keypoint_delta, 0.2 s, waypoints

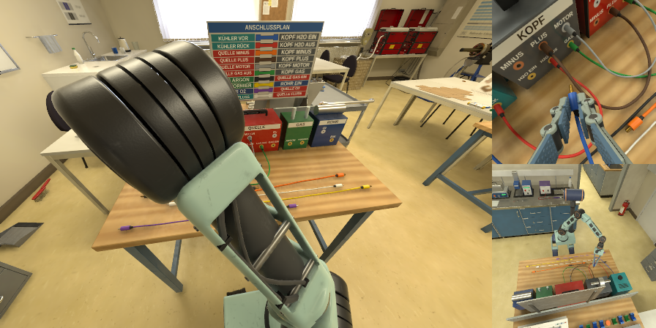R -230 407 510, 20 82 53, 94 0 -35, 14. Base. Head -9 41. Camera 547, 0 66 75, 100 0 0

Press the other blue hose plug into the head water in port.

R491499512489499501466499517 B500500500 E501500
